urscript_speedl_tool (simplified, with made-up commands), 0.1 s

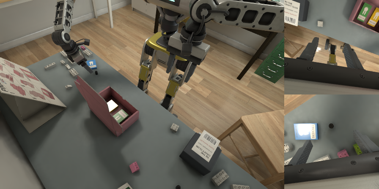R -281 612 681, 32 93 18, 50 0 -87, 99. L 141 371 387, -8 99 -11, -81 0 58, 60. Base. Camera 699, 4 79 62, 100 -5 0

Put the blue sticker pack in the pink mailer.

right: speedl(in_tool([0.000, 0.000, 0.000, 0.00, 0.00, 0.00]), a=5)
right: rq_move(26)
left: speedl(in_tool([0.000, 0.000, 0.000, 0.00, 0.00, 0.00]), a=5)
left: rq_move(116)
set_base([-0.010, 0.000, -0.04])
